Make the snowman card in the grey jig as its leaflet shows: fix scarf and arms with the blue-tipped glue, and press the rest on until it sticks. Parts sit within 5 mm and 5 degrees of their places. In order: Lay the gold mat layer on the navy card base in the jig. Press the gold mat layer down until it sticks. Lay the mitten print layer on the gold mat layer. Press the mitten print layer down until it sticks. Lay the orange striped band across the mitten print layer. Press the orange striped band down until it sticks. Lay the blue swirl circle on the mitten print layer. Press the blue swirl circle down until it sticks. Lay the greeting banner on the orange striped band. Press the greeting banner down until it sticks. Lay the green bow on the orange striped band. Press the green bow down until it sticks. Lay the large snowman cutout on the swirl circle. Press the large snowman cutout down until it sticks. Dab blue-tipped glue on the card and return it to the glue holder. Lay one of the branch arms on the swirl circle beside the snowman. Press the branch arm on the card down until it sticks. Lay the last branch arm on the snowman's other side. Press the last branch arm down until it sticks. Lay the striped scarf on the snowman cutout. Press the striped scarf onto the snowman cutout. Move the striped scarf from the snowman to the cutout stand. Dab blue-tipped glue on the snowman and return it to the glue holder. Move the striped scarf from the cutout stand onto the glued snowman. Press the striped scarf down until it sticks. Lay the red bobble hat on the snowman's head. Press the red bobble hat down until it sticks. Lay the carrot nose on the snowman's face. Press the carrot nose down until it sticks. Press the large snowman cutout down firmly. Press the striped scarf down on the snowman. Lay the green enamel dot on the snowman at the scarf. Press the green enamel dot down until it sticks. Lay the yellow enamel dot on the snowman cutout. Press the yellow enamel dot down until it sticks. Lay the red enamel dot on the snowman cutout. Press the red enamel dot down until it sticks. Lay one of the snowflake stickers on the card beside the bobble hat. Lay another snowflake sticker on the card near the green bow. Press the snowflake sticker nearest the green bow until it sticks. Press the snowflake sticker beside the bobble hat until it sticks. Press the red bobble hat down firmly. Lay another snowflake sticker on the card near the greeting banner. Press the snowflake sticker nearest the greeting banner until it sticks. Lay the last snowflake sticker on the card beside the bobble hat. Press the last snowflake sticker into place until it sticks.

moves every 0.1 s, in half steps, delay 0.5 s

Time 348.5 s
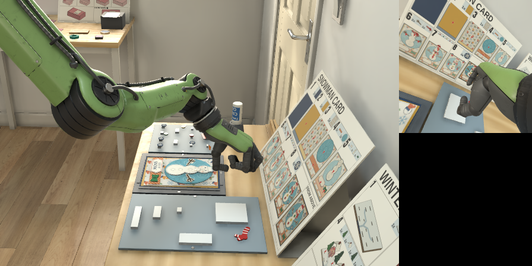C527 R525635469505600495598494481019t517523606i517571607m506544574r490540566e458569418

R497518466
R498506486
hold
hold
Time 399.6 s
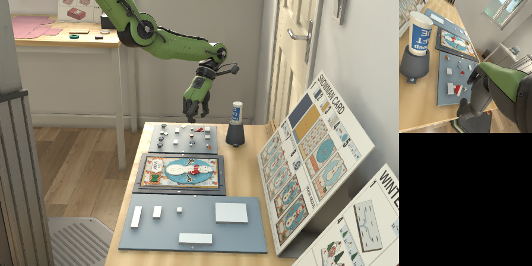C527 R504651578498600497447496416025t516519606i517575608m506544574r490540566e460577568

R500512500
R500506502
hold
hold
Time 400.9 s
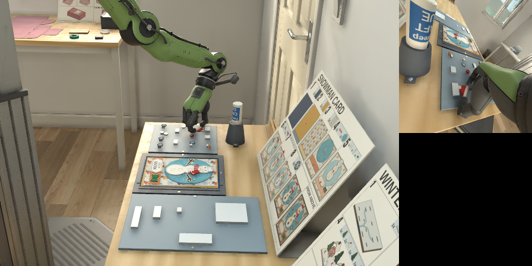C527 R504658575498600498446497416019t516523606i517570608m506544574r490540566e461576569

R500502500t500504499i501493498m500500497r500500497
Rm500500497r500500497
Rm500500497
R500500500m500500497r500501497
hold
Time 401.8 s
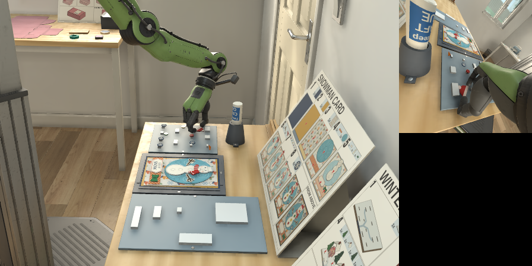C527 R504658575498600498446497416018t517523606i517569608m506544568r490540561e461576569

R500496500t500503499i501495498m500501498r500501499
R498490500498500500500t500502499m500501500
R498482500r500500501
R498478500498500498500m500500502
R500476500i500496499m500500502r500499502
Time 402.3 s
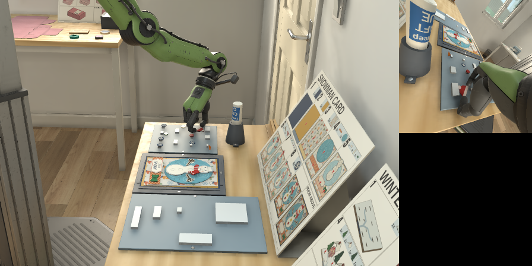C527 R504657575498600498446497416018t517523607i517569608m506544565r490542557e461576569

R498476498498498498500m500500502
R500482500t499501499m500500502r500500502
Rr500500501
Rr500500501
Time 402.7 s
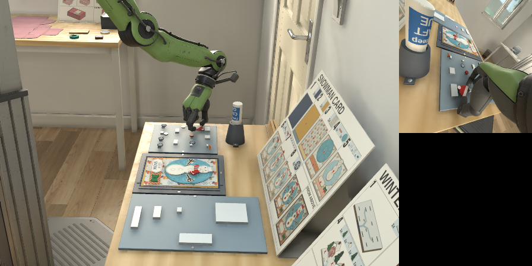C527 R503656575498600497446496416019t517523607i517569608m506545564r490543557e460577567

hold
R503500497m500499501
R510496474500490498500
R522494448503480497500r500500501
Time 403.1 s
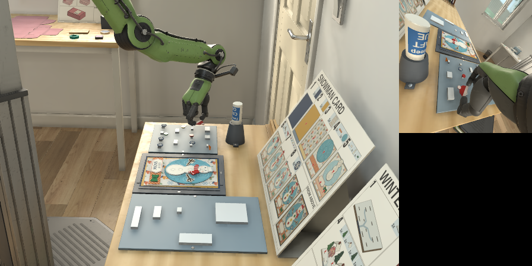C527 R503651574500600496447497415019t517523607i517569608m506545566r490542559e458578564

R529492425503472497500
R535492418503466497500
R535492416501462496500
R535496418499462496500
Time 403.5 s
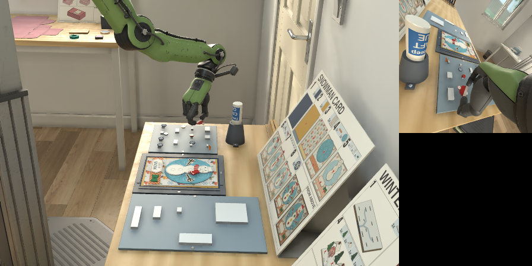C527 R504651574500600496448497415019t517523607i517569608m506544567r490542560e458578564

R533502417498462498500
R535508418496464501500
R535510420495464503500
R534510424495464503500
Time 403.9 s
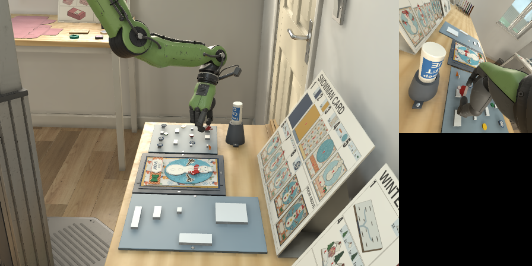C527 R510649559503600498467499406018t517523607i517569608m506544568r490542560e457579552

R527508434496468501500
R520506449496476501500
R511502470498486502500
hold
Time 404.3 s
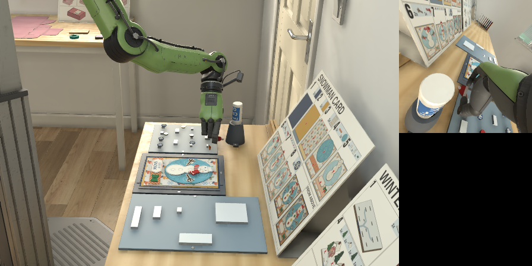C527 R518650542504600498493498400018t517523607i517569608m506544568r490542560e456577538

hold
hold
hold
B499500498
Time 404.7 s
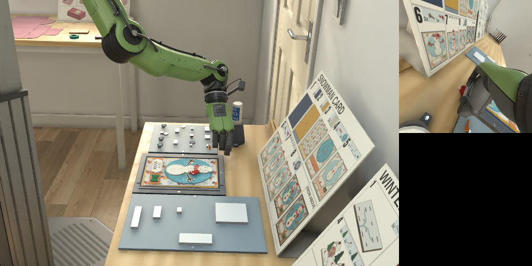C527 R523652530502600496513495401018t517523607i517569608m506544568r490542560e456574530

B492500489
B481500475
R497500495 B473501464
B475501467
B486500482
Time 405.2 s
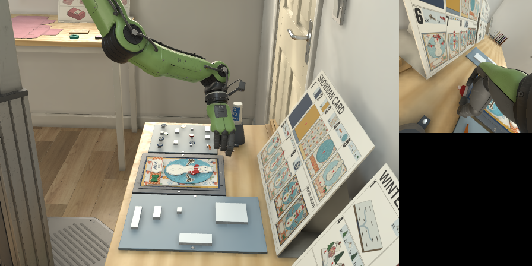C527 R523652529502600495514495401018t517523607i517569608m506544568r490542560e456574529

R503500508
hold
hold
hold
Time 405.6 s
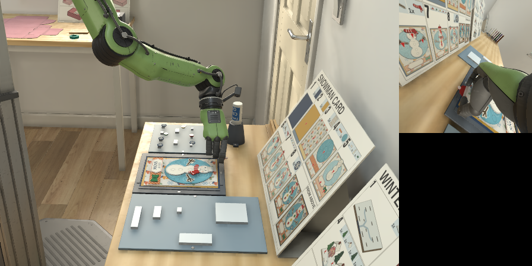C527 R516652516502600495508495400018t517523607i517569608m506544568r490542560e449574520

hold
hold
hold
hold
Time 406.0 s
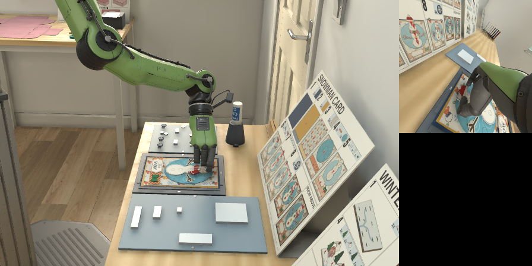C527 R511652510502600495505495400018t517523607i517569608m506544568r490542560e444574515

hold
hold
hold
hold
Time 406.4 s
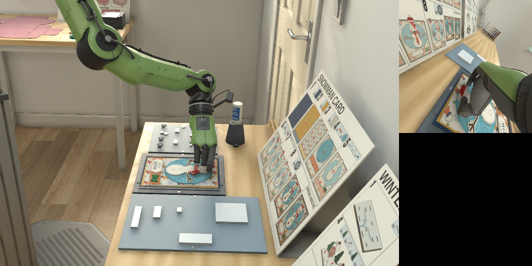C527 R511652509502600495505495400018t517523607i517569608m506544568r490542560e445574515

hold
hold
R499502504503500496500
R499504506503502496500
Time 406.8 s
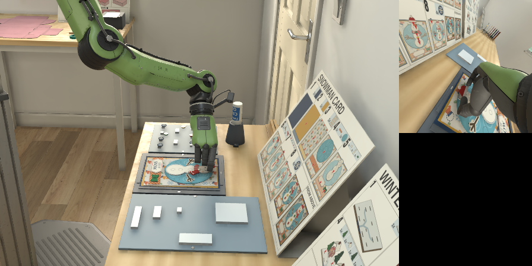C527 R511652509502600495505495400018t517523607i517569608m506544568r490542560e445574515

R499508506502502500500
R499510504501500504500
R502510502501500506500
R502506500499500506500
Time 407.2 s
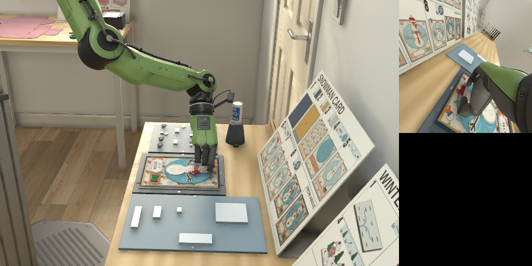C527 R511652509502600495505495400018t517523607i517569608m506544568r490542560e445574515

R500504500499500504500
R500504500499500504500
R500502500
hold
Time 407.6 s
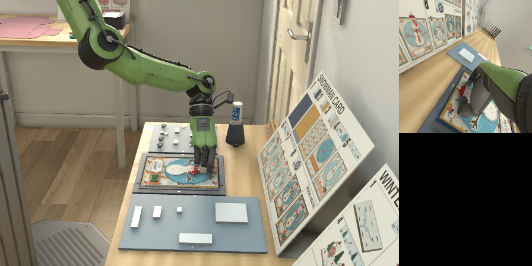C527 R511654510502600497504497400018t517523607i517569608m506544568r490542560e445574517

hold
Ri501498499
Rt500500501i500499500
Rt500498500i500502500
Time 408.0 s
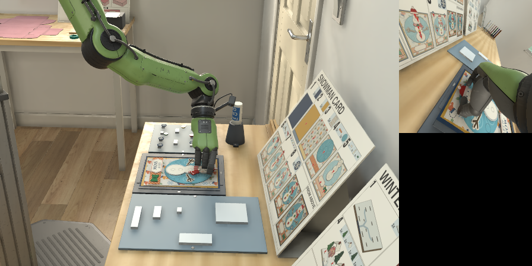C527 R511655510498600497504497400018t517523607i517569608m506544568r490542560e446574519

Rt499497500i499503500
Rt499496500i499506500m500500501r500500501
Rt500498500m500500504r500499503
Ri500502499m500500505r500499504
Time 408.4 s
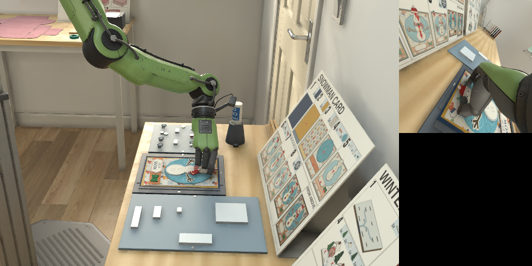C527 R511655510498600497504497400018t517523607i517569608m506544568r490542560e447574519

Rm500500504r500499504
R500496500m500500503
R500490502498500498500
R499486508501496496500
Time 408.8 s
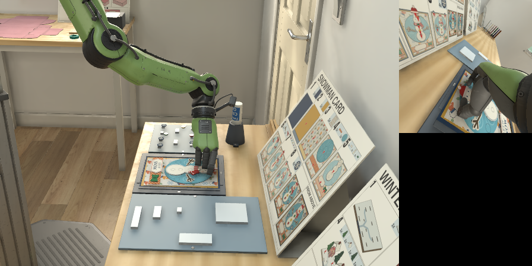C527 R511655510498600497504497400023t516520607i516572608m506543568r490542561e447574519

R496484518503494494500
R495484526503492492500
R494486529505492493500
R497490526505494495500
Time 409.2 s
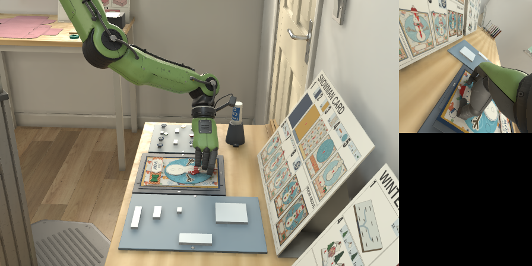C527 R511655510498600496504497400025t516519607i516574607m506543573r490540565e447574519

R498496516
hold
hold
hold
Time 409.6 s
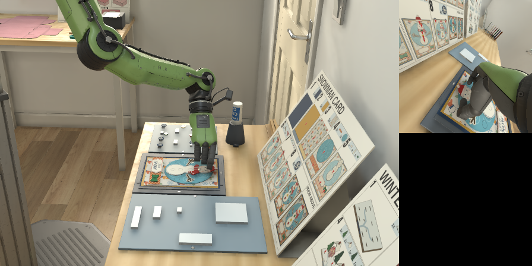C527 R511652513502600498508497400025t516519607i516574607m506543574r490540566e443575516

hold
hold
hold
R502504488498504500500i500501500
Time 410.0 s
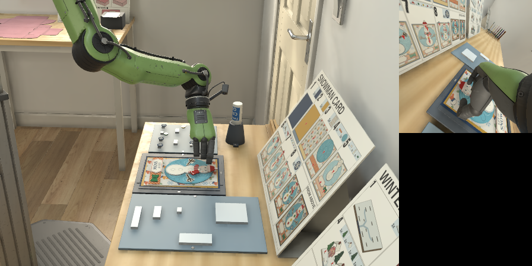C527 R510650517504600500511499401025t516519607i516574607m506543574r490540566e442575515

R503510474496510501500
R504514470496514501500
R505516474496512503500
R502514482497508504500
R501512492499502504500
R498508498499500504500
hold
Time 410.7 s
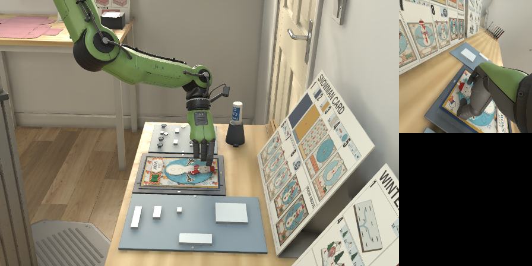C527 R510651514504600498507498400025t516519607i516575607m506543574r490540566e443575515

hold
hold
R500498498500500498500
hold
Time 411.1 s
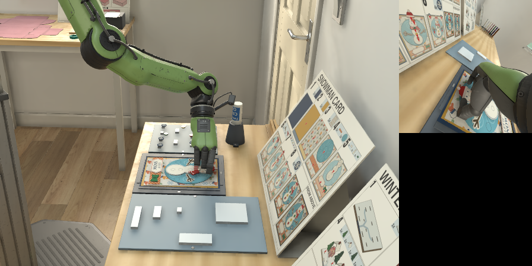C527 R511655510501600497501497400025t516519607i516575607m506543574r490540566e446575518

hold
R500500500
hold
hold
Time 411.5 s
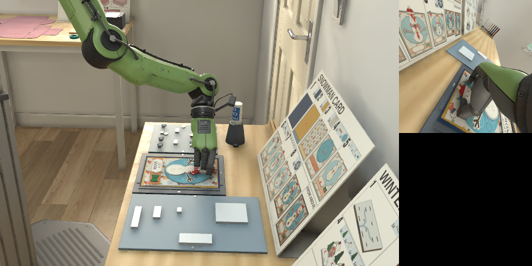C527 R511655510500600497501497400025t516519607i516575607m506543574r490540566e446575519

Rt500505499i500495500
hold
Rt500500499i500499500
Rt500499500i500501500m500500499r500500499
Ri500499500m500501500r500500501
Rt500499500m500500499r500500499
Rt500502500m500500501r500500501
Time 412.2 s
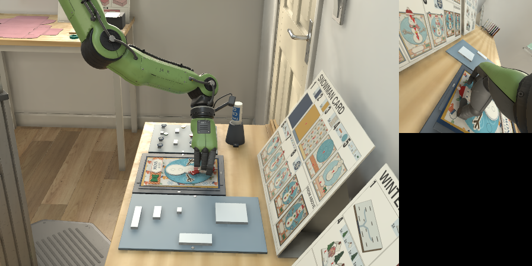C527 R511655510501600497502497400024t516520607i516574607m506543574r490540566e446574518

Rm500499500r501500500
Rm500500501r500500501
Rt501500500i500499500m500500499r500500499
Rt500499500i500500501m500501500r500500501
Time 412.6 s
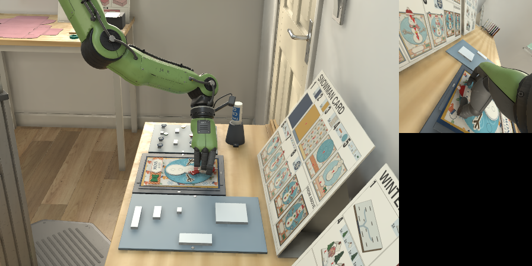C527 R511655510501600497502497400021t516522606i517571607m506544574r490540566e446574518

Rt500501500i500500501
Rt500501500i500501500m500500501r500500501
Ri500500499
hold
hold
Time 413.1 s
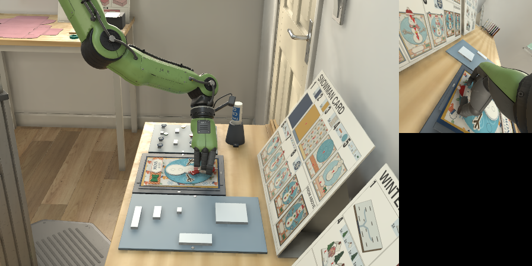C527 R511655510501600497502497400018t517523606i517570607m506543574r490540566e446574518

hold
hold
Rt500502500i500498500m500500498r500500498
Rt500501500i500500501m500500499r500500499
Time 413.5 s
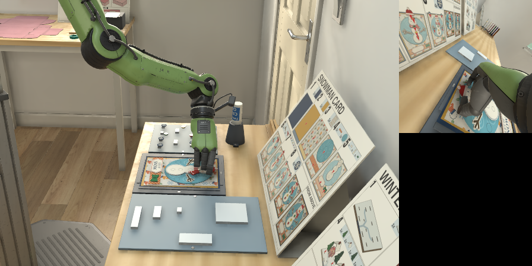C527 R511655510501600497502497400018t517524606i517570608m506544574r490540567e446574518

Rt500502500i500499500m500500499r500500499
Rm500500498r500500498
Ri500498499m500500497r500500497
Rm500500497
Rt500502499
Ri500499500m500500499r500501499
Rm500500499
hold
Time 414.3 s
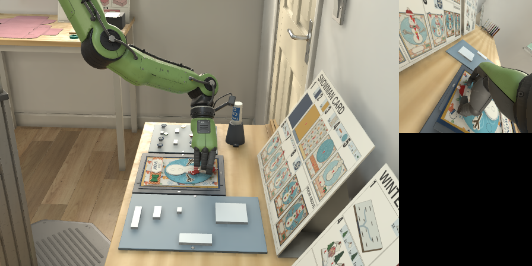C527 R511655510501600497502497400017t517524607i517570607m506544572r490540564e446574518

Rt500502500i500499500
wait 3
Rt500498500i499504500m500500502r500499502
Rt500494501i499507501m500500504r500499504
Rt500493502i499508501m500500505r500499504
Rt499495500
Rt500498499
hold
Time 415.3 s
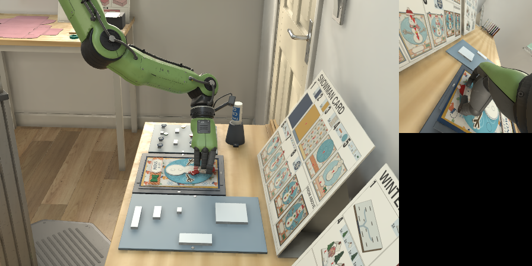C527 R511655510501600497502497400014t517526607i517567607m506544569r490541562e446574518

hold
R502500500
R506498501500502502500
R512498502
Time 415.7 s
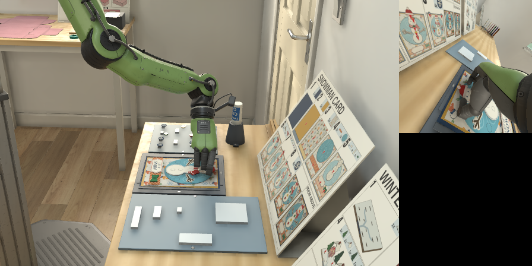C527 R511655510501600497501497400025t516519608i516575608m506544574r490540566e446574518

R516500502502502502500
R514500498
R511500491
R506500487
R502500486498498500500
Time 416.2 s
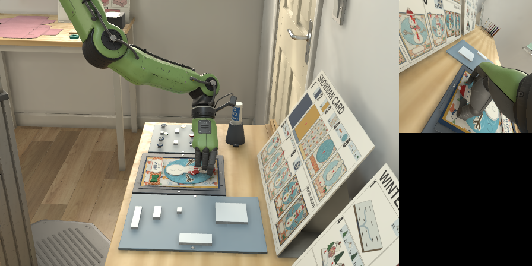C527 R512655510500600497501497400026t517519607i516575608m506544574r490540566e447574519

R499498490
R499498494
hold
hold
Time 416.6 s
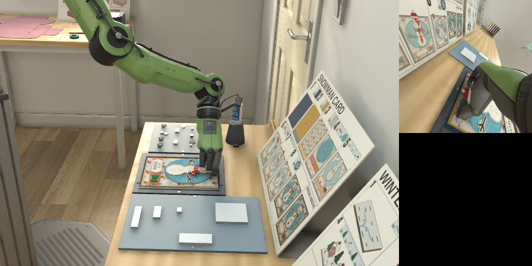C527 R515655509500600497500497400026t517519607i516575608m506544574r490540566e450573521

R500500502500500498500
hold
hold
hold
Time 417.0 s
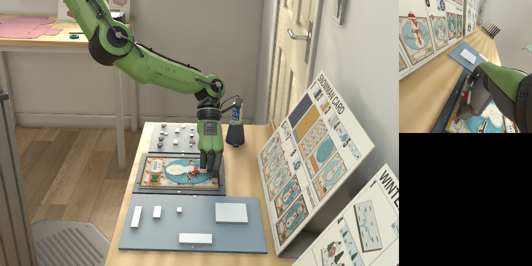C527 R514655507500600496501496400026t517519607i516575608m506544574r490540566e450573520

hold
hold
R498500498
hold
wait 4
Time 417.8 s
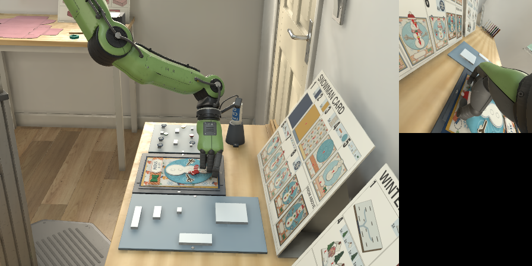C527 R515655507500600496501496400026t517519607i516575608m506544574r490540566e450573520

hold
R500500498500498502500t499501500
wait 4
Rt499501499
hold
